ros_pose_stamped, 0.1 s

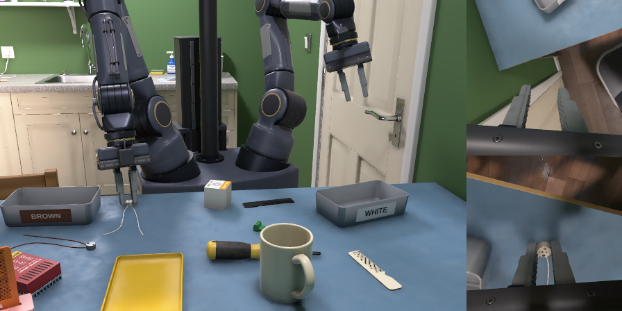R 279 -279 916, 25 3 -97, -13 99 0, 15. L 276 303 1122, 31 15 -94, -56 -77 -31, 32. Base. Camera 1216 -346 1304, -90 31 -30, 32 95 0
right_pose: {position: {x: 0.2787, y: -0.2792, z: 0.9156}, orientation: {x: -0.066, y: 0.989, z: 0.009, w: 0.129}}
right_gripper: {position: 0.0151}
left_pose: {position: {x: 0.2758, y: 0.3034, z: 1.1223}, orientation: {x: -0.933, y: 0.315, z: -0.125, w: 0.122}}
left_gripper: {position: 0.0321}
base: {forward: 0.0000, left: 0.0000, turn_left: 0.000}

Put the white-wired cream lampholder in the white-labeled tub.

right_pose: {position: {x: 0.2810, y: -0.2802, z: 0.9272}, orientation: {x: -0.066, y: 0.989, z: 0.008, w: 0.129}}
right_gripper: {position: 0.0001}
left_pose: {position: {x: 0.2782, y: 0.2994, z: 1.1231}, orientation: {x: -0.932, y: 0.318, z: -0.130, w: 0.118}}
left_gripper: {position: 0.0401}
base: {forward: 0.0002, left: 0.0000, turn_left: 0.000}
